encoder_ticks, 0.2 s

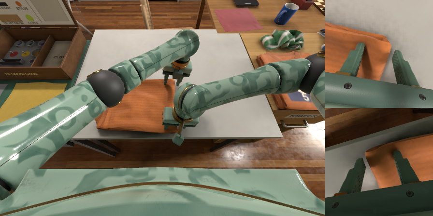R joints 84 26 -105 125 87 -86 130, 327 -43 789, 0 15 -99, 2 99 15, 49. L joints 71 -14 -64 47 83 -121 -86, 543 -43 791, 1 16 -99, 0 -99 -16, 49. Torso joints 267. Base. Head 0 63. Camera 159 0 1282, 45 0 -89, 0 -100 0
3000,2348,851,3470,3043,1065,3522,49,2855,1893,1318,2581,2991,666,1075,49,267,0,0,2048,2049,2764

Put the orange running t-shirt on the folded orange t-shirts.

2992,2348,849,3464,3033,1069,3517,49,2851,1893,1315,2577,2982,678,1067,49,267,0,0,2048,2049,2764
